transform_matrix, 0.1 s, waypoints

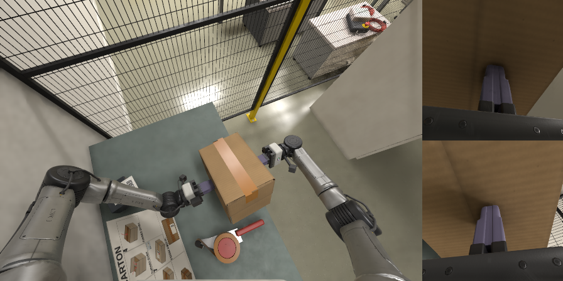R 392 -189 1031, -42 91 -1, 35 17 92, 0. L 303 2 1029, 42 -91 0, 36 16 92, 0. Base. Head 0 69. Camera 216 0 1740, 36 0 -93, 0 -100 0
right matrix: -0.836 0.354 -0.420 0.392 -0.383 0.172 0.907 -0.189 0.393 0.919 -0.008 1.031; gripper: 0.000
left matrix: 0.836 0.358 0.415 0.303 0.384 0.159 -0.910 0.002 -0.392 0.920 -0.005 1.029; gripper: 0.000
base: 0.000 0.000 0.000
head: -0.001 1.199

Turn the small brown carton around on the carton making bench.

right matrix: -0.698 0.585 -0.413 0.390 -0.317 0.264 0.911 -0.186 0.642 0.766 0.001 1.047
left matrix: 0.700 0.581 0.414 0.304 0.321 0.263 -0.910 -0.001 -0.638 0.770 -0.002 1.047
head: -0.009 1.199
